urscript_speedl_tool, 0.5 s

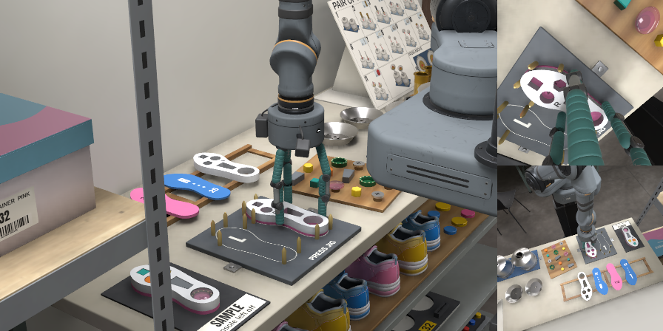R 75 705 1372, 1 100 0, 68 0 73, 79. Camera 740, -1 41 91, 100 2 0

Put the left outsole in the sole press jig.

speedl(in_tool([0.006, -0.003, -0.034, 0.00, 0.00, -0.02]), a=5)
rq_move(82)
